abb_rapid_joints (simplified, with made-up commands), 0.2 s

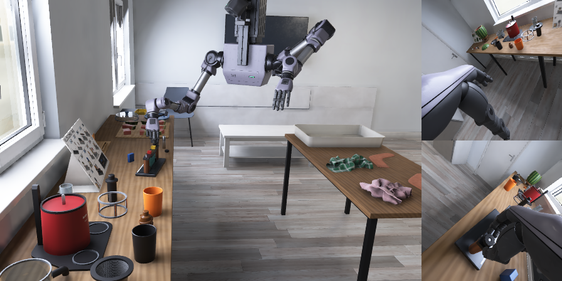R joints 17 21 89 41 -76 -34, 551 -353 122, -1 -2 -100, 83 56 -2, 30, tips 15 24 124, 22 69 125, 5 70 125, -11 40 66, -27 38 59. L joints -25 133 126 52 -26 88, 517 347 406, 0 0 -100, -100 0 0, 96, tips 15 12 123, 26 -105 124, 5 -106 125, -16 -106 122, -40 -102 103. Torso joints 774. Base. Camera 2310 772 743, -88 -39 -28, -41 91 3
T_ROB_R: MoveAbsJ [17.4,21.2,88.8,40.7,-75.8,-34.4], v10, fine, tool0;
T_ROB_R: g_MoveTo 30.4;
T_ROB_R: Set_thumb [14.7,24.1,124.2];
T_ROB_R: Set_index [22.5,69.4,125.3];
T_ROB_R: Set_middle [5.0,69.6,125.3];
T_ROB_R: Set_ring [-11.3,40.0,65.6];
T_ROB_R: Set_little [-27.1,37.8,59.2];
T_ROB_L: MoveAbsJ [-25.3,132.7,126.3,51.7,-25.7,87.5], v10, fine, tool0;
T_ROB_L: g_MoveTo 96.0;
T_ROB_L: Set_thumb [15.0,12.0,123.1];
T_ROB_L: Set_index [25.9,-105.4,124.4];
T_ROB_L: Set_middle [5.0,-106.2,125.3];
T_ROB_L: Set_ring [-16.1,-106.3,121.7];
T_ROB_L: Set_little [-39.7,-102.0,103.2];
Set_torso [774.1];
Set_base [0.0,0.0,0.0];

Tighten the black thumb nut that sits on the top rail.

T_ROB_R: MoveAbsJ [28.1,22.8,74.0,55.1,-89.7,-66.8], v300, fine, tool0;
T_ROB_R: g_MoveTo 30.3;
T_ROB_R: Set_thumb [14.8,24.0,124.2];
T_ROB_R: Set_index [22.1,69.3,125.3];
T_ROB_R: Set_middle [5.0,69.3,125.3];
T_ROB_R: Set_ring [-11.4,40.0,65.7];
T_ROB_R: Set_little [-27.4,37.6,58.6];
T_ROB_L: MoveAbsJ [-25.3,132.8,126.3,51.7,-25.7,87.5], v10, fine, tool0;
Set_base [0.1,0.0,0.0];
